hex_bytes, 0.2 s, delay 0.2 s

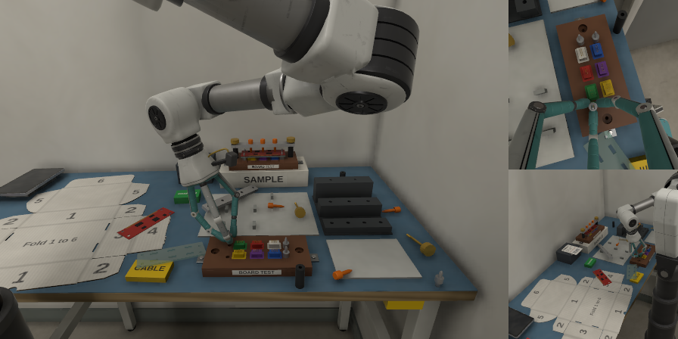R -73 391 518, 31 95 -9, -70 16 -70, 10, tips 0 -12 199, 10 6 199, -9 5 199. Base. Camera 435, -2 41 91, 100 4 0

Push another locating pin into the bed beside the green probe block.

7F4803824800800800FFF800800800800800800800800800800800800
